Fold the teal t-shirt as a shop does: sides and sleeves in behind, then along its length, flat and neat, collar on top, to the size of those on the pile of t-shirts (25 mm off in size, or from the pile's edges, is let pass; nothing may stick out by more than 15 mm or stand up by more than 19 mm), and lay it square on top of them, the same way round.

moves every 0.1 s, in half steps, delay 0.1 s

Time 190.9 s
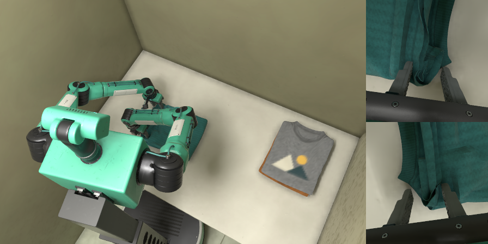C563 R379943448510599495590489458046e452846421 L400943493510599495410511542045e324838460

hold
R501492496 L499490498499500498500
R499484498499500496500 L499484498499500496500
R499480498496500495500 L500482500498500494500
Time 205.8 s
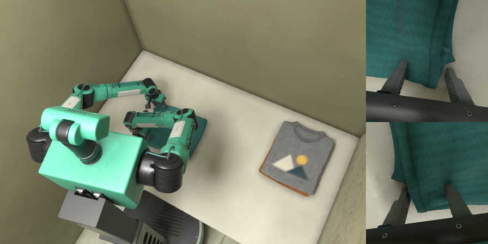C563 R382946445511599495590488459055e453847420 L403946494511599494410512542060e330841458

L499504498502500501500
hold
hold
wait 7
R505506496499502498492 L503504497499500498490
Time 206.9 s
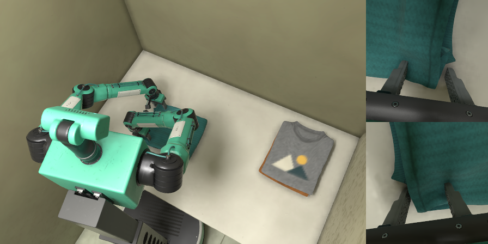C563 R382946445511599495590488459055e453847420 L403946494511599495410512542060e330841458

R507506496499502496500 L507504494496500495500
R507506496 L503504495
R507506496499500498497
hold
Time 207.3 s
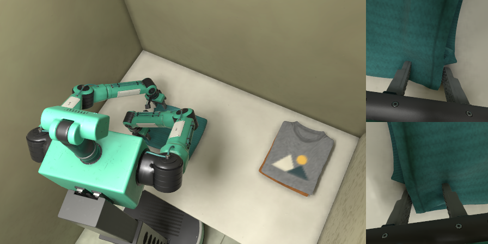C563 R382946445512599494590486458046e452847420 L404946494514599493411515542050e329841457

R505506496
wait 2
R509506494499500496490 L505504495499500498490
R512506492498500492490 L507504494499500496500
Re490496503 L507504494499500496500
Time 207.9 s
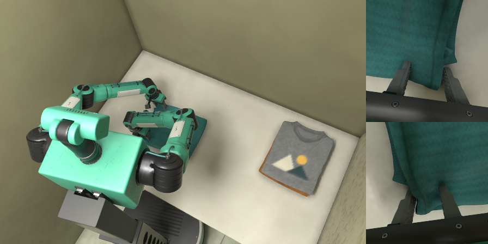C563 R383946444514599494590485458036e452847420 L404946494515599493411516542044e329841457

R507506496
hold
hold
hold
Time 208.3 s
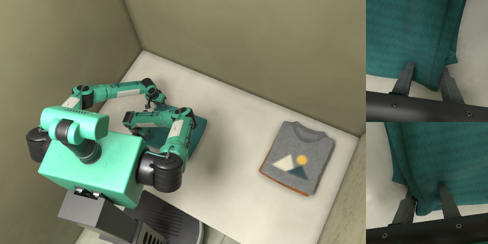C563 R383946444515599493589483458036e451847420 L405946494516598492411518542040e329842457

hold
R511506495496500495490 L505504495496500495490
R514506492495500491490 L508504492495500489490
R512506492495500491490
R507506496499500496500 L503506495499500496500
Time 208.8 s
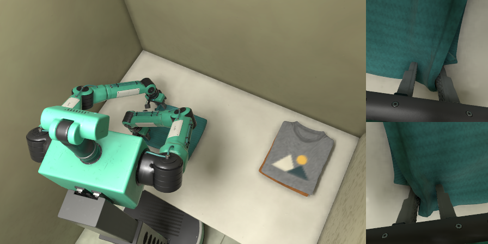C563 R384946444518598492589480459027e450847421 L406946493520597490412523541030e328843456

R505506496
L503506495500500500500
hold
R505506496500500500503
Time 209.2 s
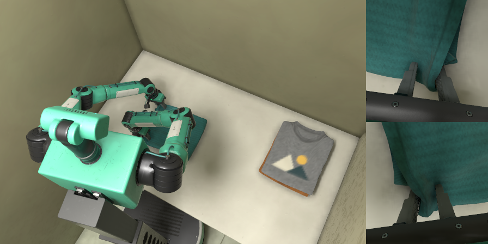C563 R384946444520598491589478459027e450847421 L406946493522597490412524541030e328843456

hold
R503506497500500500497
hold
hold
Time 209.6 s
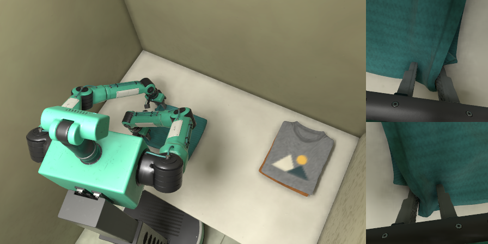C563 R385946444519598491589479459028e450846421 L406946493521597490412524541030e328843456

hold
hold
R507506496495502491490 L507506494496500493490
R509506495494502485490 L508506492494500487490
R507504496495500491500 L504506493497500490496
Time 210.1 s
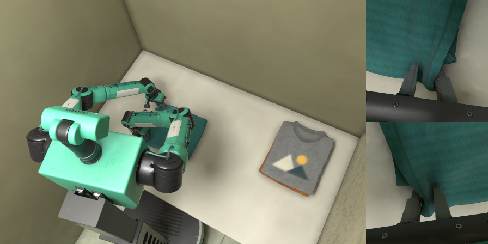C563 R385946443524597489587474459019e448847421 L407946493525596488413527540021e328843456

R507506496
hold
hold
R507506496499500498503
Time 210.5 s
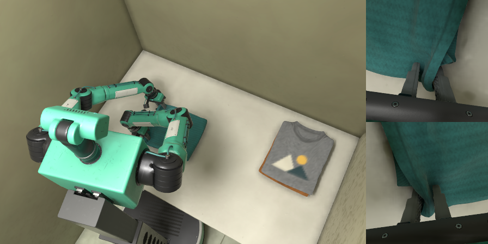C563 R385946443526596488587472459019e446847421 L407946493527595488413530540023e326844455

hold
hold
hold
R507506496500500500503
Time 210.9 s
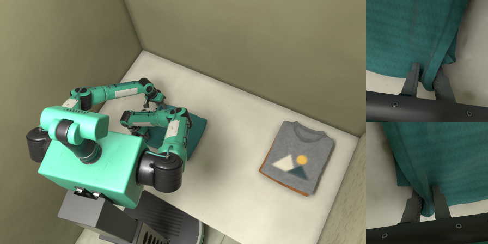C563 R385946443526596488587471460019e446847421 L407946493527595488413530540023e326844455

R505506496499500498490 L503506495499500498490
R507506496495500489490 L506506492495500491490
R509504494493500483500 L508504492492500486500
R509504494495500489493 L505504495495500489500
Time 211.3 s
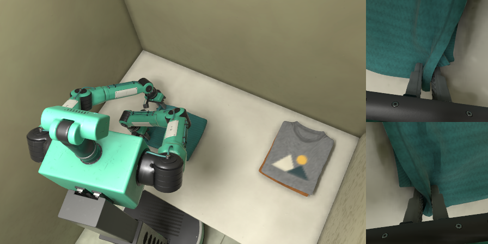C563 R386946443531594486585466460014e444847421 L407946493531594485415534540014e326845455

hold
R509504494499500498504
hold
R503506497
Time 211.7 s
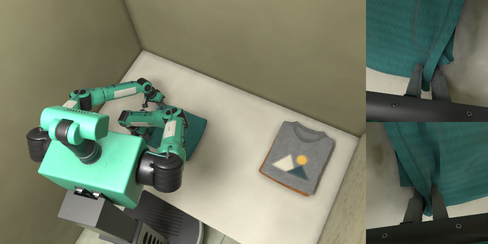C563 R387946443534593485584463461014e441847421 L408946493534593484416538539014e325846454

hold
hold
R503506497500500500486 L501506496500500500486
R505506495499500498500 L503504495499500498500
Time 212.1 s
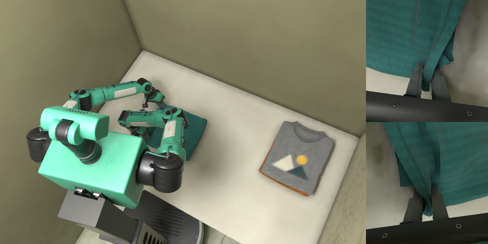C563 R386946443534593484584462461013e441847420 L408946493534593484416538539013e325846454

R507504494499500496500 L505502495e506500500
L501506496499500498500e508500500
Le508502498
hold
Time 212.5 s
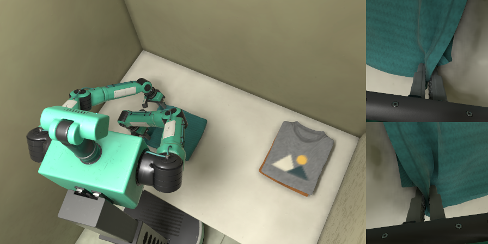C563 R387946443536592484583461461008e440847420 L408945492536592483417540539006e325846454

hold
R505498496501500502500 L501500496501500504500
R507492494502500506500 L503494495504500507500
R507488494502500508500 L505490495505500509500
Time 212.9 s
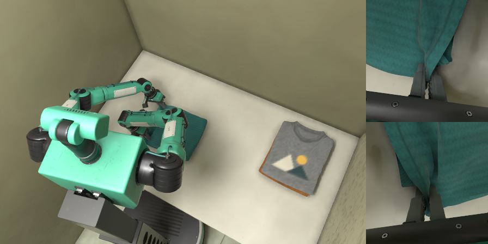C563 R387946443535592485584462461008e441847421 L409945492535592484416539539006e325845455

R507484494502500508500 L505484495505500509500
R505482495503500510500e529486509 L505480495505500509500
R503482497505500509500 L504478493505500509500
R503484497504500507500 L505478495504500507500
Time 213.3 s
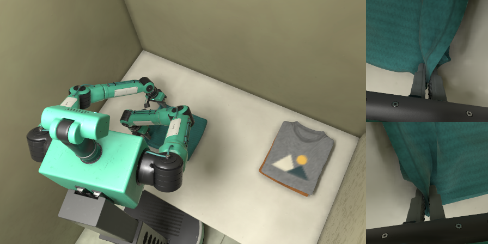C563 R388942442529595487586469460008e448845422 L409942491528595487414531540005e325842457

R503486497502500506500 L503484495504500505500
R503490497 L503490495
hold
hold
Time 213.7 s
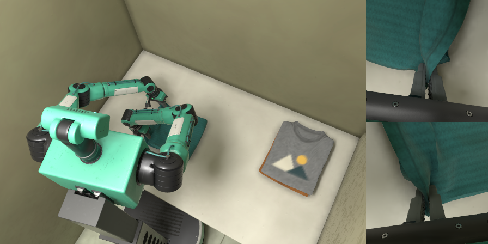C563 R388940442525596488587472460008e452843423 L410939491525596488413528540005e325839459

hold
hold
R509490494 L509490494501500502500
R516480489501500502500 L516480491
R522474488 L522472488501500502500
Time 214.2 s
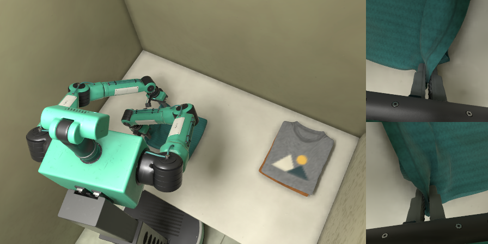C563 R389939441525596488587472460008e453843423 L411938490525596488413527540005e325839459

R525470487501500502500 L525470485
R529466486501498502500 L529466484501500502500
R531464483501498502500 L529464486
R531462483501500502500 L531462483502498501500
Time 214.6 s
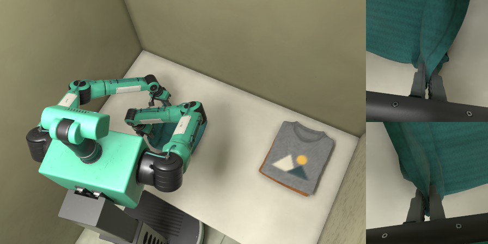C563 R395932439524597489588474460008e462840423 L417931488524596489412526540005e327836461

R531460483501500502500e545474504 L531462483501498504500
R531462483501498502500 L529462484501500504500e523478510
R531462483501498502500 L529464484
R527464484 L527466486501500502500
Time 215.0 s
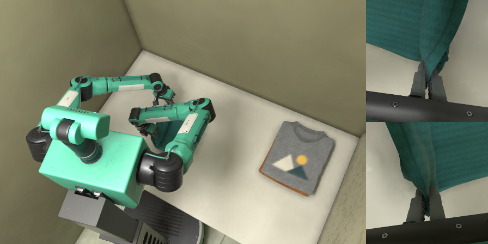C563 R402923436522597490589476461008e473835424 L424923485522597490412524540005e330832463

R524468487501500502500 L525468487501498502500
R522472488 L522470488
R518478489 L518476489502500501500
R509488494
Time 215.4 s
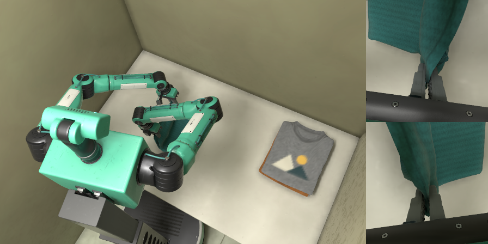C563 R407917433521597491589477460008e481831423 L429916482521597491411523539005e333829464

L501496496
R499498498
hold
L499498498
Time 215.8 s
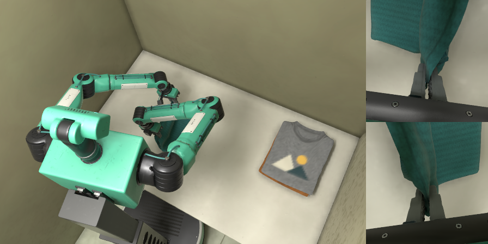C563 R408916433521597491589477461008e482830423 L430916482521597491411522540005e334828464

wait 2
R498500499 L498500499
R492508502 L492506502
R485516504 L485514504
R477522506 L477520508
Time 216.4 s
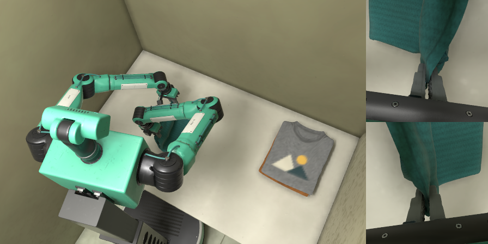C563 R407917433521597490589477460008e481830423 L429917482521597491411522540005e334828464

R474526509 L474522509501500502500
R474530511 L472524510
R472532512e462514506 L470528512
R468532513 L468530513501500502500
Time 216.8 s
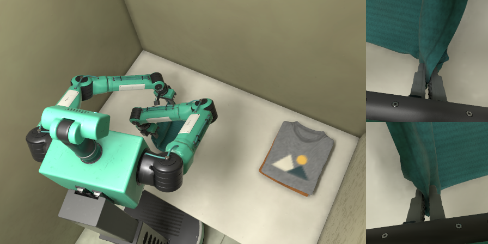C563 R402924436521597490589477460008e475834423 L423923485520598491411522540005e331831463

R466534513500502500500 L468532513
R468536513 L468532513502502501500
R468534513 L468530511e495508495
R468534511 L468530511
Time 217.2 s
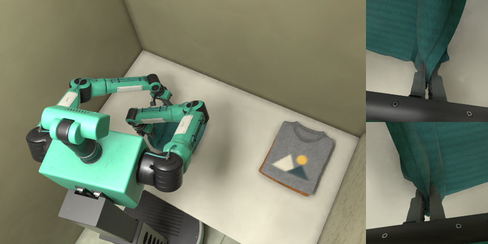C563 R394932439522597489588476460008e465839424 L416930488519598491411521541005e328834462

R470532512502500499500 L470528512501500502500
R472530512 L472528512
R476526511 L474524509502502501500
R479524508 L477520506
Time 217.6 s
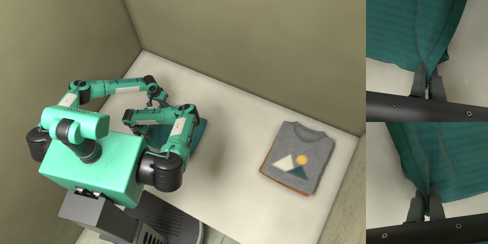C563 R388939442522597490588475460008e455843423 L409937491518598491411520541005e327836461

R483518507 L483516507
R490508503 L492508502501500502500
hold
L501498498
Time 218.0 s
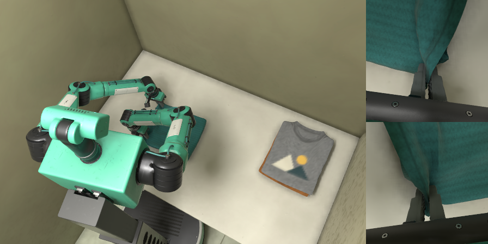C563 R384943444522597490588476460008e450845421 L406940492517598492411519542005e326838460

hold
R501500498500502500500
hold
hold
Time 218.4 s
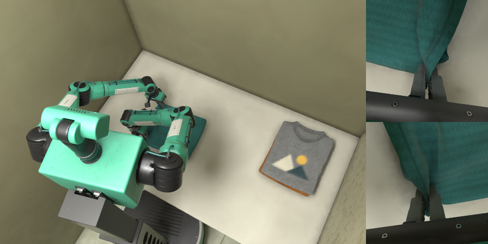C563 R385943444522597490588475459008e450845421 L406940493517598492411519542005e326838460

hold
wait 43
L498500499501500504540
L494500502504500507540
L490500501504500507540
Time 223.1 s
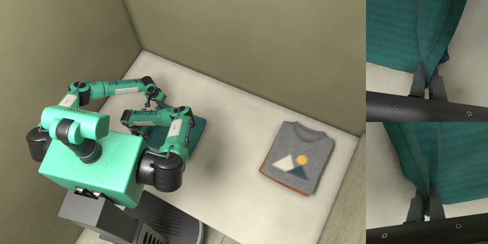C563 R385943444522597490588475459008e450846421 L406940493516598492411518542016e326838460

L485498500504500505534
L484498500504500505500
L486498502504500505500
L492498500501500504500
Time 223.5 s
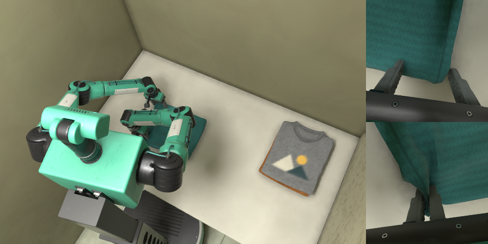C563 R385943444522597490588475459008e450846421 L403941493512599495410513542072e326837460

hold
L501498498501500502500
hold
hold
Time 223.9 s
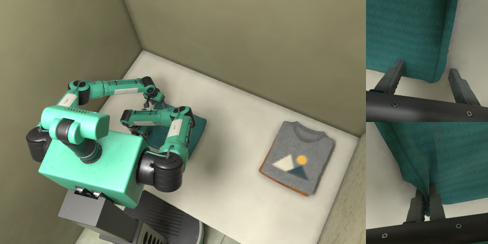C563 R385943444522597490588475459008e450846421 L402941494510599495410511542072e326837460

L498500494499500496490
L497504490498500492500
L497506488496500493500
L497506490496500495500
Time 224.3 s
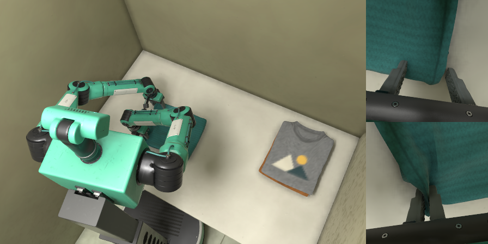C563 R385943444522597490588475459008e450846421 L402941493512599495410513542062e324837460

L498508494499500496500
L499510496
L501510498
L501510498
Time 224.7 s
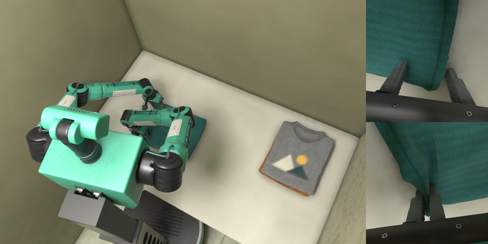C563 R385943444522597490588475459008e450846421 L401943492515599493411517542062e323839459

L503506497
L505500496
L509498494
L511498493
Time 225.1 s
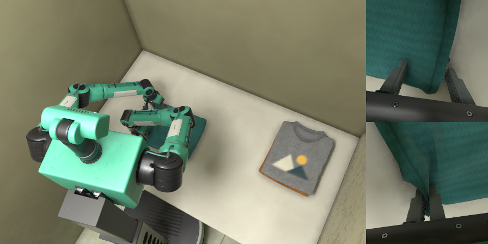C563 R385943444522597490588475459008e450846421 L402945492515599493411517542062e324840458

L511498493
L511498493
L509498494
L507498494e511498501
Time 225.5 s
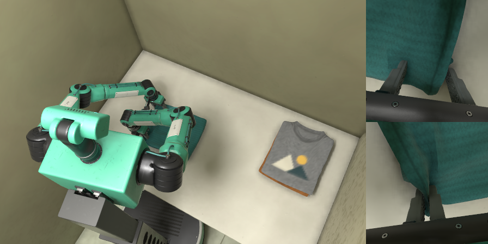C563 R385943444522597490588475459008e450846421 L404945491515599493411517542062e326841458

Le509498502
L503498497499500498500
L501498498
hold
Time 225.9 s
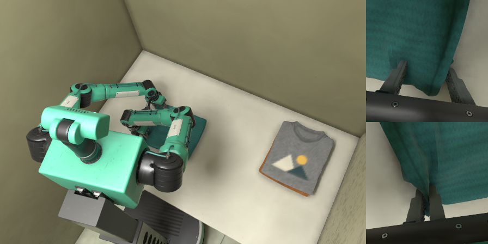C563 R385943444522597490588475459008e450846421 L405945490516599493411517542062e327840458

hold
hold
L501502498501500504500
L501506498502500506500
L503508497504500505500
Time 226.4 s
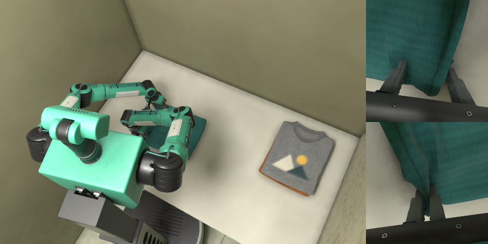C563 R385943444522597490588475459008e450846421 L405946490515599493411516542062e327840458

L501508496504500505500
L501508496
L501508496501500502500
hold
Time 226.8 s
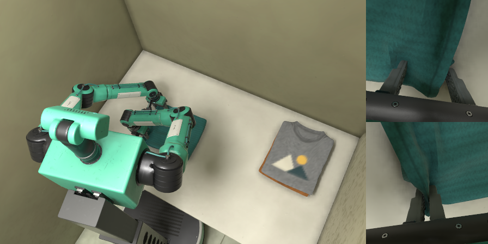C563 R385943443522597490588475459008e450846421 L405946490512599495410513542062e329840458

hold
L505508495499500498490
L509508494
L505508495
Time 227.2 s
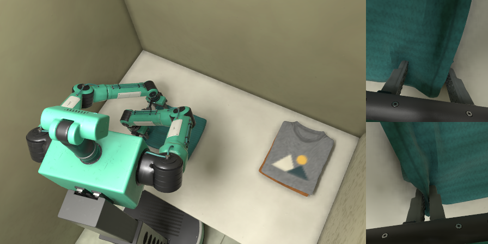C563 R385943443522597490588475459008e450846421 L405946490512599495410513542052e329840458

hold
hold
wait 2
L506508492498500499490
L510508491496500495490
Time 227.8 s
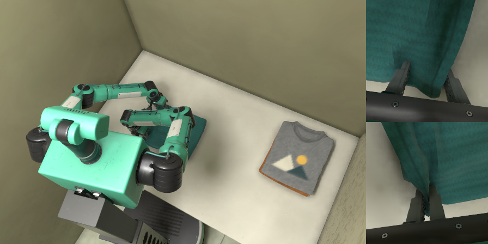C563 R385943443522597490588475459008e450846421 L406946490513599495410514542052e330841458

hold
L502508493
hold
hold
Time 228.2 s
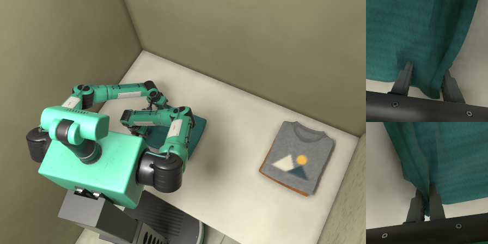C563 R385943443522597490588475459008e450846421 L407946490515599493411517542042e329841457

L502508493501500502503
hold
L501508496500500500497
hold
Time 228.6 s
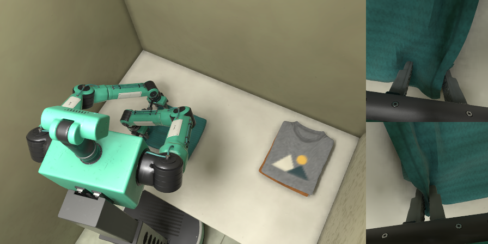C563 R385943443522597490588475459008e450846421 L407946489515599493411516542045e330841457

L500508494500500500490
hold
L497508497501500502509
hold
